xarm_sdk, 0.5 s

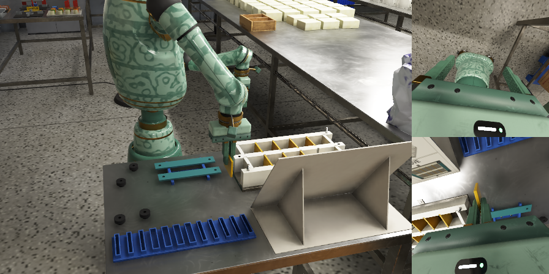R 150 -652 942, -1 -1 -100, -100 0 1, 5. L 411 13 836, 0 0 -100, 0 -100 0, 110. Base. Camera -152 -1594 1545, 21 86 -47, 97 -24 1
right.set_servo_cartesian([150.4, -651.8, 942.4, 179.6, -0.4, -90.0])
right.set_gripper_position(40)
left.set_servo_cartesian([411.0, 13.2, 836.3, -180.0, 0.0, 0.1])
left.set_gripper_position(850)
base.move(0.0, 0.0, 0.0)

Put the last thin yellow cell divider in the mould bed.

right.set_servo_cartesian([150.8, -652.1, 942.1, 179.6, -0.4, -90.0])
right.set_gripper_position(0)
left.set_servo_cartesian([411.2, 12.8, 836.1, -180.0, 0.1, 0.1])
base.move(65.8, 51.8, 0.1)
